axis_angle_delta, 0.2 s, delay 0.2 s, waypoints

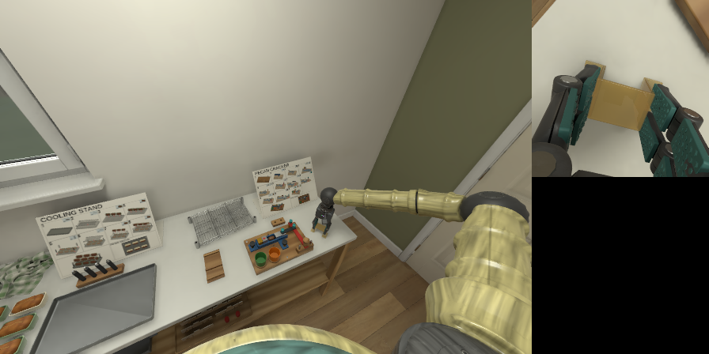R 642 -506 51, -1 0 -100, 78 62 0, 50. Base. Camera 134 -27 866, 77 -24 -60, -30 -95 0

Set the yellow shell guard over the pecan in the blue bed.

position: 0.0 0.3 3.1; rotation: -0.39 0.02 -0.92 0.1; gripper: 4.6
base: 0.0 0.0 0.0
